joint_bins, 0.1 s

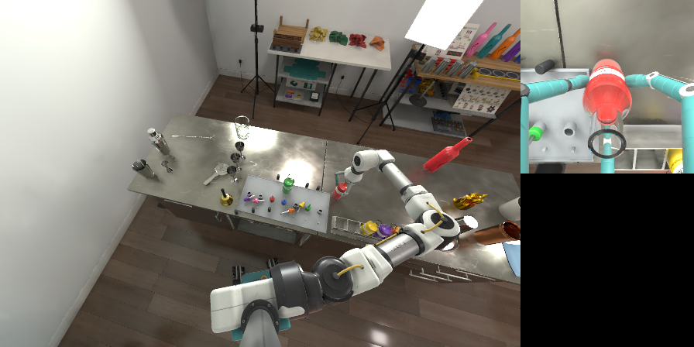R joints 82 83 -98 81 -89 73 -36, 444 -564 117, 0 0 -100, -82 -57 0, 50, tips 0 -32 199, 27 16 199, -27 16 199. Torso joints 541. Base. Camera 41 -27 1148, 49 -8 -87, -17 -98 -1

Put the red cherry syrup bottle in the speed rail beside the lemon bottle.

132 132 133 133 127 136 128 52 128 128 128 128 128 128 128 128 128 128 128 128 128
